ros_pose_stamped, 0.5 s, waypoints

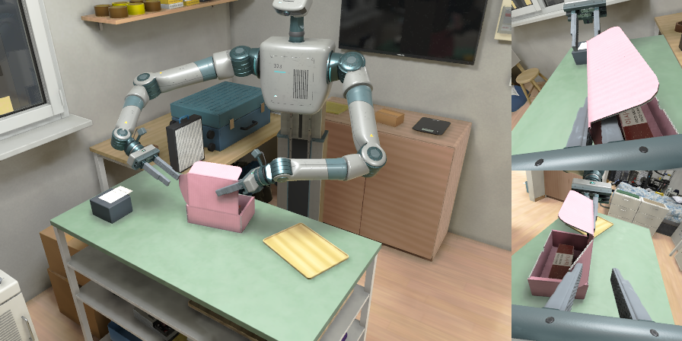R 621 -331 186, 14 87 -46, 99 -11 9, 51. L 612 -134 162, 3 -88 -47, -100 1 -9, 11. Base. Camera 1900 463 1000, -83 -30 -47, -33 94 -2
right_pose: {position: {x: 0.6207, y: -0.3308, z: 0.1864}, orientation: {x: -0.622, y: -0.587, z: -0.412, w: 0.315}}
right_gripper: {position: 0.0505}
left_pose: {position: {x: 0.6117, y: -0.1342, z: 0.1625}, orientation: {x: 0.585, y: -0.626, z: 0.390, w: 0.338}}
left_gripper: {position: 0.0114}
base: {forward: 0.0000, left: 0.0000, turn_left: 0.000}

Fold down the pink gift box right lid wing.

right_pose: {position: {x: 0.5995, y: -0.2845, z: 0.1827}, orientation: {x: -0.592, y: -0.628, z: -0.381, w: 0.332}}
right_gripper: {position: 0.0510}
left_pose: {position: {x: 0.6129, y: -0.1342, z: 0.1623}, orientation: {x: 0.587, y: -0.623, z: 0.391, w: 0.338}}
left_gripper: {position: 0.0003}
base: {forward: -0.0001, left: 0.0000, turn_left: 0.000}
